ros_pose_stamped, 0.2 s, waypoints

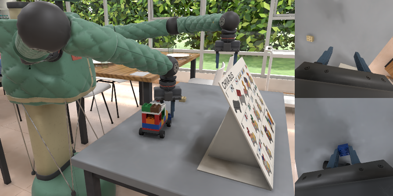R 670 -182 763, 0 0 -100, 94 33 0, 31. L 897 102 926, 0 0 -100, 100 -4 0, 67. Base. Camera 874 -1083 1154, -29 90 -32, 95 30 -2
right_pose: {position: {x: 0.6703, y: -0.1820, z: 0.7628}, orientation: {x: -0.577, y: -0.817, z: 0.001, w: 0.002}}
right_gripper: {position: 0.0311}
left_pose: {position: {x: 0.8968, y: 0.1021, z: 0.9263}, orientation: {x: 0.720, y: 0.694, z: 0.001, w: 0.002}}
left_gripper: {position: 0.0674}
base: {forward: 0.0000, left: 0.0000, turn_left: 0.000}

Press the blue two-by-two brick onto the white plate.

right_pose: {position: {x: 0.6702, y: -0.1826, z: 0.7741}, orientation: {x: -0.581, y: -0.814, z: 0.001, w: 0.001}}
right_gripper: {position: 0.0203}
left_pose: {position: {x: 0.8965, y: 0.1021, z: 0.9265}, orientation: {x: 0.720, y: 0.694, z: 0.001, w: 0.001}}
base: {forward: 0.0004, left: 0.0000, turn_left: 0.000}
